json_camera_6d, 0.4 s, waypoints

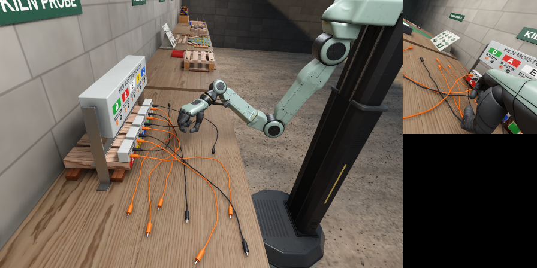R -64 -5 998, -29 93 24, -71 -4 -70, 10, tips 22 36 129, 23 77 131, 8 52 90, -13 49 79. Base. Camera 622, 6 -84 -53
{"arm": {"position": [-0.064, -0.005, 0.998], "rotation": [0.641, 0.373, -0.670, -0.711, -0.039, -0.702], "gripper": 0.010, "thumb": [0.022, 0.036, 0.129], "index": [0.023, 0.077, 0.131], "middle": [0.008, 0.052, 0.090], "ring": [-0.013, 0.049, 0.079]}, "base": [0.000, 0.000, 0.000]}

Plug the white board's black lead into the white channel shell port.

{"arm": {"position": [0.031, 0.015, 1.029], "rotation": [0.291, 0.211, -0.933, -0.940, -0.120, -0.320], "gripper": 0.010, "thumb": [0.022, 0.035, 0.129], "index": [0.023, 0.077, 0.131], "middle": [0.008, 0.052, 0.090], "ring": [-0.014, 0.048, 0.079]}, "base": [0.000, 0.000, 0.000]}
